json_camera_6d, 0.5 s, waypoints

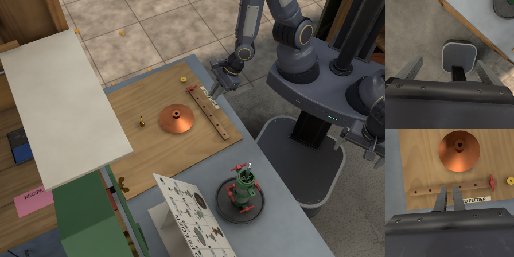R 78 -127 1461, -45 65 61, -48 -75 46, 12. L 480 77 1133, 0 52 85, -85 -45 27, 110. Base. Camera 1306, 0 -52 -85
{"right": {"position": [0.078, -0.127, 1.461], "rotation": [-0.758, 0.087, -0.646, -0.476, -0.751, 0.458], "gripper": 0.012}, "left": {"position": [0.480, 0.077, 1.133], "rotation": [-0.525, 0.726, -0.444, -0.851, -0.448, 0.274], "gripper": 0.110}, "base": [0.000, 0.000, 0.000]}

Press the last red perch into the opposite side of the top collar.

{"right": {"position": [0.025, -0.200, 1.574], "rotation": [-0.662, -0.002, -0.749, -0.511, -0.730, 0.453], "gripper": 0.012}, "left": {"position": [0.480, 0.077, 1.133], "rotation": [-0.525, 0.726, -0.444, -0.851, -0.448, 0.275], "gripper": 0.110}, "base": [0.000, 0.000, 0.000]}
